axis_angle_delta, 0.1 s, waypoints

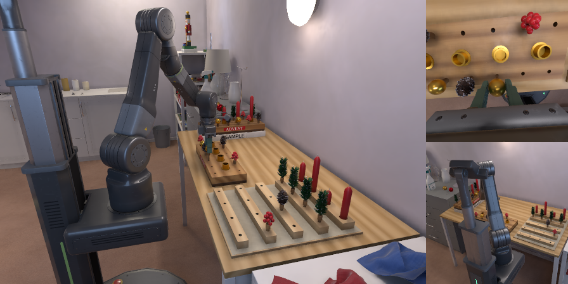R 387 273 104, 0 0 -100, 1 -100 0, 32. Base. Camera 163 -826 550, 20 92 -35, 97 -22 -1

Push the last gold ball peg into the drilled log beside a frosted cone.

position: -0.1 0.0 -1.8; rotation: -0.11 0.32 -0.94 0.3; gripper: 3.0
base: 0.0 0.0 0.0
